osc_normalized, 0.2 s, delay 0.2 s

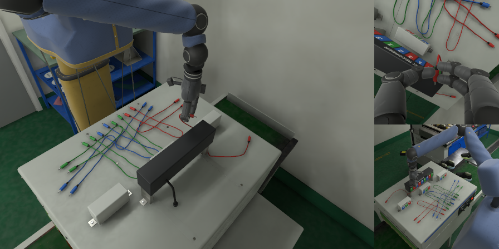R 769 -64 199, 2 -3 -100, -50 87 -4, 3, tips 0 -14 159, 15 10 160, -15 12 160. Base. Camera 1171 -601 887, -40 54 -74, 74 67 9

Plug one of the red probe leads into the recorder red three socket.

[-0.065, -0.155, -0.177, 0.022, 0.007, -0.235, 1.00, 0.000, 0.006, 0.000, 0.000, -0.007, -0.006, 0.000, -0.006, 0.000, 0.000, 0.000, 0.000]
